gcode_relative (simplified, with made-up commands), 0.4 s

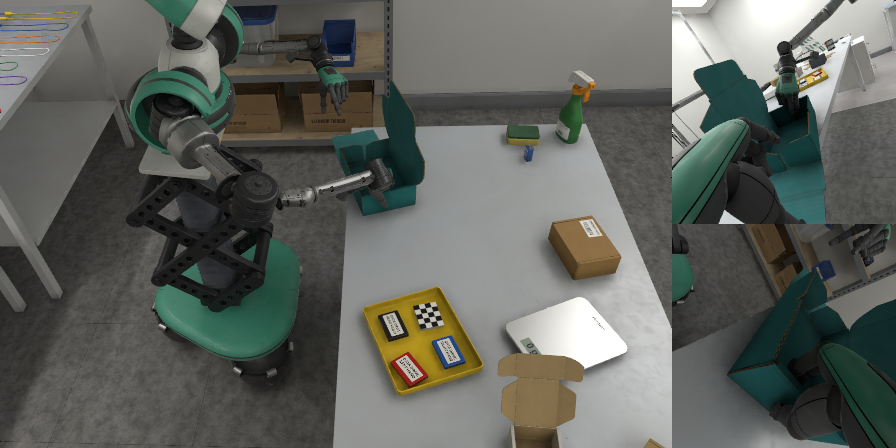R 539 -121 784, 30 8 -95, -30 95 -1, 3, tips 15 38 124, 23 56 124, 7 56 124, -10 43 54, -22 42 51. L 380 215 864, 5 -46 -89, -48 76 -42, 71, tips 15 12 123, 15 -105 124, 6 -44 75, -10 -40 66, -22 -39 59. Base. Camera 534 -1372 1917, -8 71 -70, 100 5 -6

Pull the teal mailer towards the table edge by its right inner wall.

T1 G91 G1 X-41.7 Y-5.1 Z1.4 A-0.1 B0.0 C-10.3 S0.0
T2 G91 G1 X0.0 Y0.0 Z0.0 A0.0 B0.0 C0.0 S71.2
